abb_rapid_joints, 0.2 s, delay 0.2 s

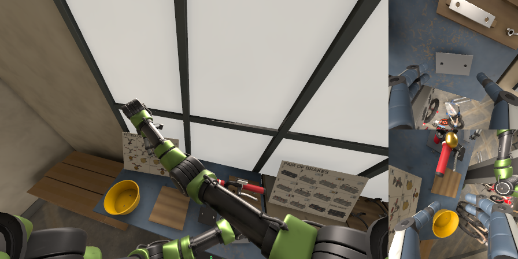R joints -45 60 54 -13 -109 -155, 519 209 1161, -44 -25 -86, -86 -15 49, 46, tips 0 -32 146, 12 31 146, -12 31 146. L joints -70 5 93 14 -60 159, 226 -243 854, 0 -1 -100, 3 -100 1, 90, tips 0 54 146, 12 -53 147, -12 -53 147. Torso joints 693. Base. Camera 116 2 1703, 72 1 -69, 1 -100 0
T_ROB_R: MoveAbsJ [-45.0,60.2,54.2,-13.4,-109.0,-155.5], vmax, fine, tool0;
T_ROB_R: g_MoveTo 45.5;
T_ROB_R: Set_thumb [0.0,-32.0,145.7];
T_ROB_R: Set_index [11.5,30.5,146.1];
T_ROB_R: Set_middle [-11.5,30.7,146.1];
T_ROB_L: MoveAbsJ [-70.0,5.5,92.7,13.7,-60.0,159.0], vmax, fine, tool0;
T_ROB_L: g_MoveTo 90.4;
T_ROB_L: Set_thumb [0.0,54.4,145.7];
T_ROB_L: Set_index [11.5,-53.2,146.7];
T_ROB_L: Set_middle [-11.5,-53.1,146.6];
Set_torso [693.3];
Set_base [0.0,0.0,0.0];

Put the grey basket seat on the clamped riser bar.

T_ROB_R: MoveAbsJ [-45.0,60.1,54.5,-13.4,-109.1,-155.5], vmax, fine, tool0;
T_ROB_R: g_MoveTo 45.9;
T_ROB_R: Set_thumb [0.0,-31.9,145.8];
T_ROB_R: Set_index [11.5,30.1,146.0];
T_ROB_R: Set_middle [-11.5,30.1,146.0];
T_ROB_L: MoveAbsJ [-70.4,6.1,84.1,14.6,-52.6,157.2], vmax, fine, tool0;
T_ROB_L: g_MoveTo 90.9;
T_ROB_L: Set_thumb [0.0,54.1,145.5];
T_ROB_L: Set_index [11.5,-53.0,146.5];
T_ROB_L: Set_middle [-11.5,-52.9,146.4];
Set_base [0.1,0.0,0.0];
